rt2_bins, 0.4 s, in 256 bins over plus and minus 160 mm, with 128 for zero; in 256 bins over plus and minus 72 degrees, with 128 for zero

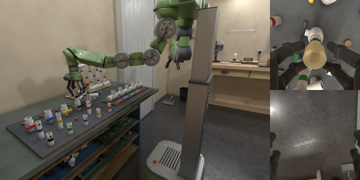R 261 -542 164, 0 -1 -100, 99 -16 0, 126, tips 18 -74 147, 18 74 147, -18 74 147, -18 -74 147. L 546 487 119, -2 -1 -100, 96 28 -2, 35, tips 19 26 146, 18 -25 146, -18 -17 144, -18 19 145. Base. Camera -234 993 417, 52 -79 -31, -84 -54 -2

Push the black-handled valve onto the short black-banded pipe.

0 128 128 128 128 128 128 0 128 128 128 128 128 128 128 128 128 128 128 128 128 128 112 128 126 128 167 128 126 128 128 129 128 128 126 129 128 130 128 128 128 128
